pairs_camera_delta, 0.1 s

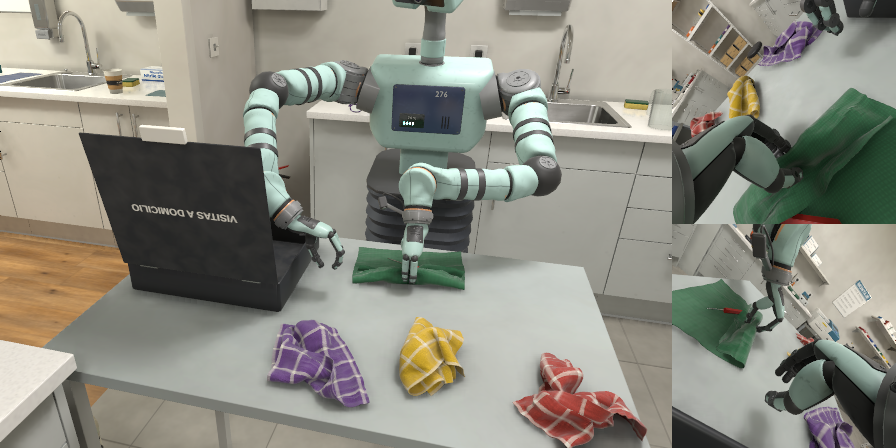R -16 80 1068, 23 91 33, 90 -7 -44, 22, tips 13 22 104, 18 57 105, 3 57 105. L 156 112 1113, 0 85 53, 10 -52 85, 13, tips 13 -21 104, 18 -46 104, 4 -47 105. Base. Camera 598, 1 -90 -43

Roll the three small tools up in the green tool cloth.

R: position x=+0 y=+0 z=+0 thumb thumb_x=+0 thumb_y=-1 thumb_z=+0 index index_x=+0 index_y=+0 index_z=+0 middle middle_x=+1 middle_y=+1 middle_z=+0 | L: position x=+0 y=+1 z=+1 rotation rx=-0.1 ry=+0.0 rz=-0.1 grip=-13 thumb thumb_x=+1 thumb_y=-5 thumb_z=-1 index index_x=+0 index_y=+3 index_z=-1 middle middle_x=+0 middle_y=+3 middle_z=-1 | base forward=+0 left=+0 turn_left=+0.0
